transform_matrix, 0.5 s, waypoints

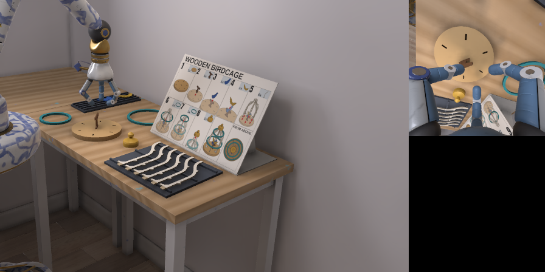R 462 39 895, -1 0 -100, 100 -2 -1, 48, tips 0 -33 136, 27 16 135, -28 16 135. Base. Camera -319 -1447 1478, 60 70 -38, 78 -63 6
matrix: 0.015 1.000 -0.005 0.462 1.000 -0.015 0.001 0.039 0.001 -0.005 -1.000 0.895; gripper: 0.048; thumb: 0.000 -0.033 0.136; index: 0.027 0.016 0.135; middle: -0.028 0.016 0.135
base: 0.000 0.000 0.000

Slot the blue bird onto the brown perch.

matrix: -0.499 0.867 -0.005 0.574 0.866 0.499 0.005 0.202 0.007 -0.002 -1.000 0.876; gripper: 0.047; thumb: 0.000 -0.031 0.133; index: 0.027 0.016 0.132; middle: -0.027 0.015 0.132
